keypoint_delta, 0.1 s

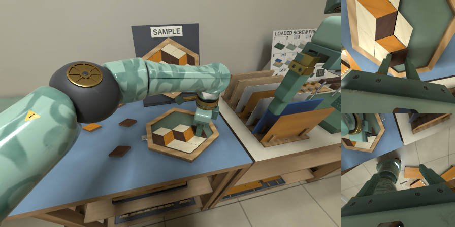R 239 141 174, 0 100 0, 100 0 7, 110. L 108 381 324, -2 100 0, 31 0 95, 37. Base. Camera 421, 0 68 73, 100 0 0

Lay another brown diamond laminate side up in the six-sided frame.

R500500500 L498503495497499490503499509 B500500500
